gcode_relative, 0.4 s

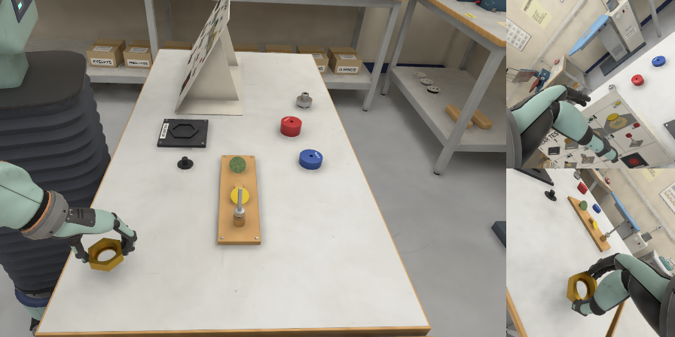R 218 -583 49, -1 0 -100, 100 8 -1, 45, tips 13 11 105, 20 69 105, 5 69 105. L 460 -82 333, 0 0 -100, -100 0 0, 81, tips 13 10 103, 18 -89 104, 3 -90 105. Base. Camera 322 -979 525, 26 72 -64, 95 -29 5

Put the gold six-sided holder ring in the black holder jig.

T1 G91 G1 X64.0 Y69.9 Z17.0 A0.1 B-0.2 C2.5 S29.9
T2 G91 G1 X0.2 Y0.3 Z-0.1
